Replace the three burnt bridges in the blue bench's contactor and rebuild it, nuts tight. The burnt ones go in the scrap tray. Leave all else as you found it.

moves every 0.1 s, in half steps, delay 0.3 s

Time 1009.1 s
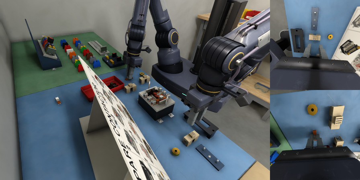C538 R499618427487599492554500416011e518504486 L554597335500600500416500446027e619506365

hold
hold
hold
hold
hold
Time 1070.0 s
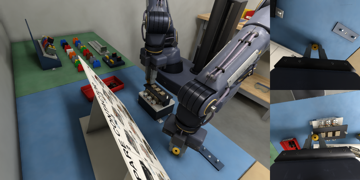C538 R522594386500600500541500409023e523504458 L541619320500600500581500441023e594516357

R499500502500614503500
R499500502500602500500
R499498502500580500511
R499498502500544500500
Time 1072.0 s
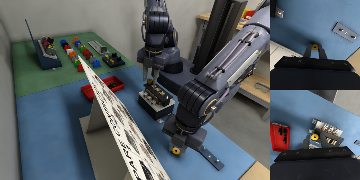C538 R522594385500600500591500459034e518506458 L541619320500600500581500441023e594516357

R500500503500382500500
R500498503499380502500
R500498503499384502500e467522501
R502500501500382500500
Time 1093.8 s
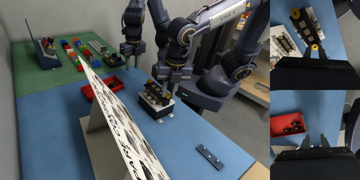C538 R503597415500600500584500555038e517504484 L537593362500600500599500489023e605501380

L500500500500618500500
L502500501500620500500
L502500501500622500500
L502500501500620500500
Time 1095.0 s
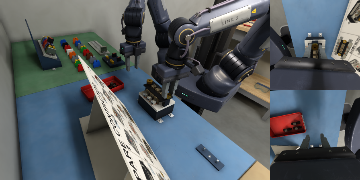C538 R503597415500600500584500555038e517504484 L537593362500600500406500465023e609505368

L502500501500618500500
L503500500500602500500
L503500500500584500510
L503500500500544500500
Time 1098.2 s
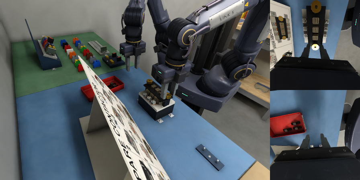C538 R503597415500600500584500555038e517504484 L536594362500600500582500558033e604500383

L503498500500484500500
hold
hold
L503498500500500500496
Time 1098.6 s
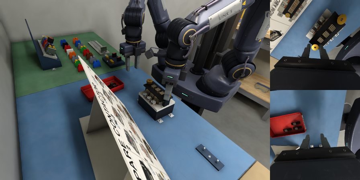C538 R503597415500600500584500555038e517504484 L536594362500600500536500593024e602499387

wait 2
L503500500500534500500
L503500500500568500500
L503500500500594500500
L503500500500608500500
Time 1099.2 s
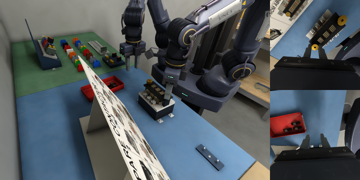C538 R503597415500600500584500554038e517504484 L536594362500600500537500593023e602499387

L503500500500616500500
L503500500500618500500
L501500498500622500500
L501500498500620500500
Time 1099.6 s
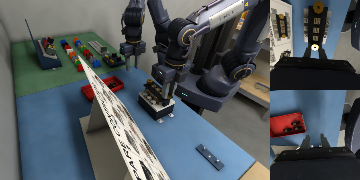C538 R503597415500600499584500555038e517504484 L537594362500600500590500544023e604500383

L501500498500618500500
L501500498500620500500
L501500498499618502500
L500500500499620502500
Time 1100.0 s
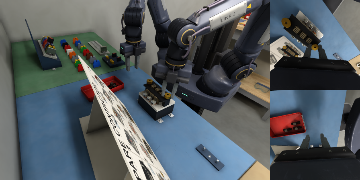C538 R503597415500600499584500555038e517504484 L537594362500600500590500457023e605501378

L500500500500620500500
L500500500500620500500
L500500500500618500500
L500500500500620500500
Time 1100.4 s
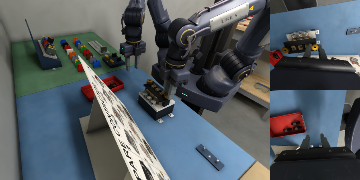C538 R503597415500600500584500555038e517504484 L537594362500600500523500403023e607502374

L502500501500620500500
L502500501500620500500
L502500501500618500500
L502500501500618500500
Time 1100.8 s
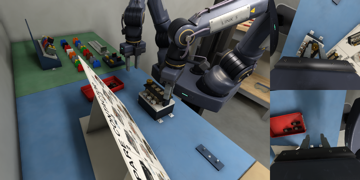C538 R503597415500600500584500555038e517504484 L537594362500600500439500421023e608504370

L502500501500620500500
L502500501500620500500
L502500501500620500500
L502500501500618500500
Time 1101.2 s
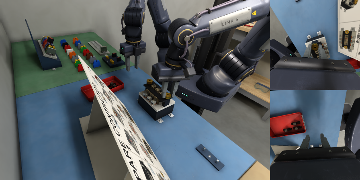C538 R503597415500600500584500555038e517504484 L537594362500600500400500497023e609506366

L502500501500602500500
L503500500500582500511
L503500500500546500500
L503500500500508500500
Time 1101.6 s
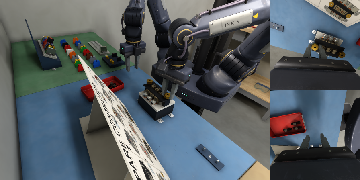C538 R503597415500600500584500555038e517504484 L536594362500600500434500575023e610508362

L503500500500468500500
L502500501500436500500
L500498503500408500500
L500498503500390500500
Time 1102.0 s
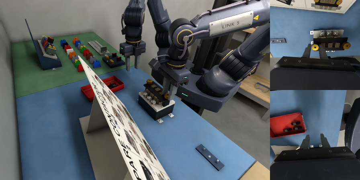C538 R503597415500600500584500554038e517504484 L537594362500600500454500589034e611509360

L502498501500384500500
L502498501500382500500
L502498501500384500500
L502498501500380500500
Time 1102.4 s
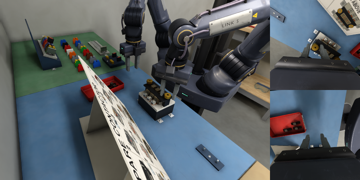C538 R503597415500600500584500555038e517504484 L537594362500600500407500536034e610507363

L502498501500380500500
L502500501500380500500
L502500501500382500500
L502498501500384500500
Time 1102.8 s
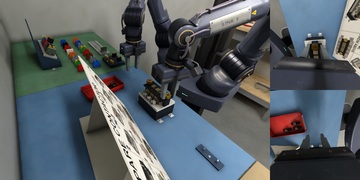C538 R503597415500600500584500555038e517504484 L537594362500600501413501450034e609505367

L502498501500384500500
L502498501500382500500
L502498501500380500500
L502498501500382500500
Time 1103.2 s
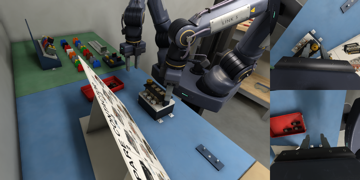C538 R503597415500600500584500555038e517504484 L537594362500600501483501401034e608504371

L502500501500380500500
L502500501500380500500
L502498501500382500500
L502498501500380500500
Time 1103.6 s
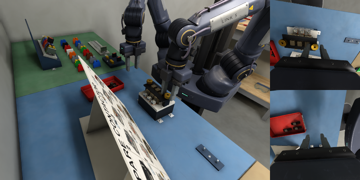C538 R503597415500600500584500555038e517504484 L537594362500600500567500426034e607502375

L502500501500380500500
L502500501500382500500
L502498501500380500500
L502498501500384500486e486494529
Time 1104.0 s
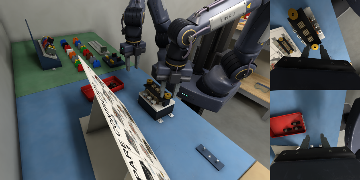C538 R503597415500600500584500555038e517504484 L537594362500600500600500505034e605501379

L502498501500398500500
L502498501500418500500
L502500501500454500500
L502500501
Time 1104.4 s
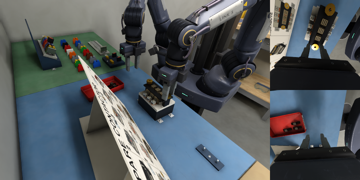C538 R503597415500600500584500555038e517504484 L537594362500600500560500580034e603500385

L500500500499498502500
hold
L503500500500500500496
hold
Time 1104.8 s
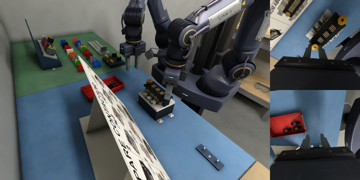C538 R503597415500600500584500555038e517504484 L537594362500600500535500594023e602499387

hold
L502500501500534500500
L502500501500568500500
L502500501500596500500
L502500501500612500500
L502500501500618500500
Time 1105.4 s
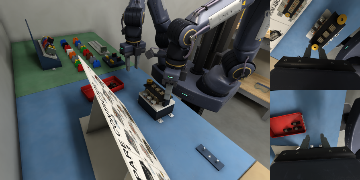C538 R503597415500600500584500554038e517504484 L537594362500600500543500590023e602499387

L502500501500618500500
L502498501500620500500
L502498501500618500500
L502498501500618500500
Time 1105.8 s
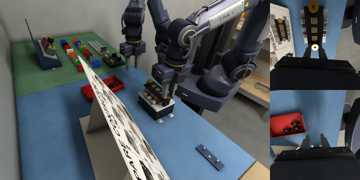C538 R503597415500600500584500555038e517504484 L537594362500600500594500534023e604500382

L502498501500618500500
L502498501500620500500
L502498501500618500500
L502498501500618500500
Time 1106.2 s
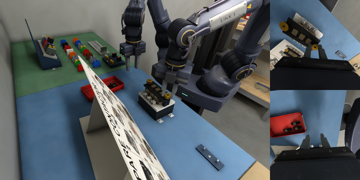C538 R503597415500600500584500555038e517504484 L537594362500600500585500447023e606501377

L502498501500620500500
L502498501500618500500
L502498501500618500500
L502498501500620500500
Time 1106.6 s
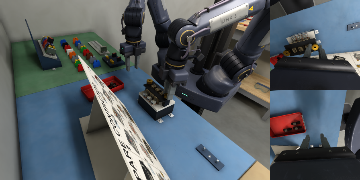C538 R503597415500600500584500555038e517504484 L537594362500600500512500401023e607503373

L502498501500618500500
L503498500500616500500
L503498500500618500500
L503498500500618500500
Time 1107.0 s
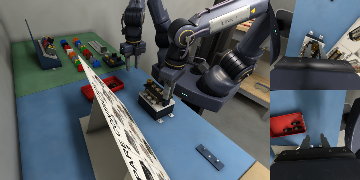C538 R503597415500600500584500555038e517504484 L537594362500600500430500429023e608504369

L503498500500620500500
L503498500500620500500
L503498500500616500500
L503498500500602500500
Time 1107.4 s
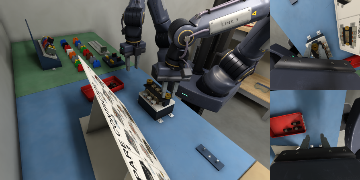C538 R503597415500600500584500554038e517504484 L537594362500600500400500508023e609506365

L503498500500582500511
L503498500500546500500
L503498500500508500500
L503498500500470500500
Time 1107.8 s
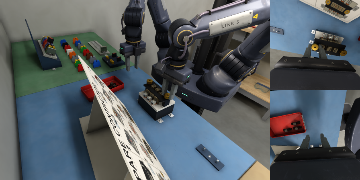C538 R503597415500600500584500554038e517504484 L537594362500600500440500580023e610508361

L502498501500436500500
L500498503500408500500
L500498503500390500500
L502500501500382500500
